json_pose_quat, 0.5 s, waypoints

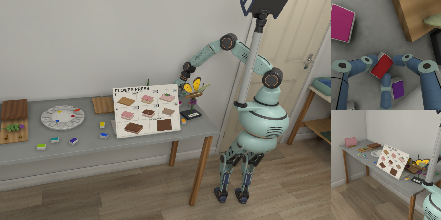R 295 568 25, -12 39 -91, 70 68 20, 31, tips 0 -24 146, 19 11 146, -21 13 146. Base. Camera -1566 1080 1113, 82 -21 -54, -17 -98 12
{"arm": {"position": [0.295, 0.568, 0.025], "rotation": [0.131, -0.364, -0.907, -0.164], "gripper": 0.031, "thumb": [0.000, -0.024, 0.146], "index": [0.019, 0.011, 0.146], "middle": [-0.021, 0.013, 0.146]}, "base": [0.000, 0.000, 0.000]}

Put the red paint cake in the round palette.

{"arm": {"position": [0.295, 0.568, 0.054], "gripper": 0.010, "thumb": [0.000, -0.018, 0.144], "index": [0.014, 0.008, 0.144], "middle": [-0.015, 0.008, 0.144]}}
